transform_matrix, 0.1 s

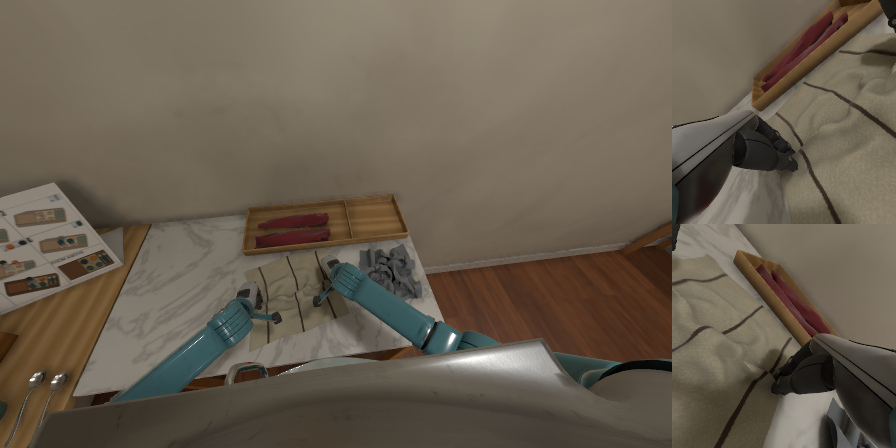R 398 -31 856, 0 0 -100, 97 23 0, 0, tips 15 43 126, 22 52 126, 2 48 125. L 345 196 857, 0 0 -100, -98 -19 0, 0, tips 16 -41 126, 22 -54 126, 6 -53 127. Base. Camera 95 -10 1543, 60 -8 -79, -13 -99 0
right matrix: -0.226 0.974 -0.004 0.398 0.974 0.226 -0.002 -0.031 -0.001 -0.004 -1.000 0.856; gripper: 0.000; thumb: 0.015 0.043 0.126; index: 0.022 0.052 0.126; middle: 0.002 0.048 0.125
left matrix: 0.194 -0.981 -0.002 0.345 -0.981 -0.194 0.002 0.196 -0.002 0.002 -1.000 0.857; gripper: 0.000; thumb: 0.016 -0.041 0.126; index: 0.022 -0.054 0.126; middle: 0.006 -0.053 0.127
base: 0.000 0.000 0.000

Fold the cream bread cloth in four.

right matrix: -0.226 0.974 -0.004 0.399 0.974 0.226 -0.002 -0.031 -0.001 -0.005 -1.000 0.854; thumb: 0.020 0.082 0.106; index: 0.018 0.024 0.112; middle: 0.005 0.037 0.119
left matrix: 0.193 -0.981 -0.004 0.345 -0.981 -0.193 0.001 0.196 -0.002 0.004 -1.000 0.854; thumb: 0.020 -0.083 0.105; index: 0.019 -0.028 0.113; middle: 0.005 -0.038 0.118
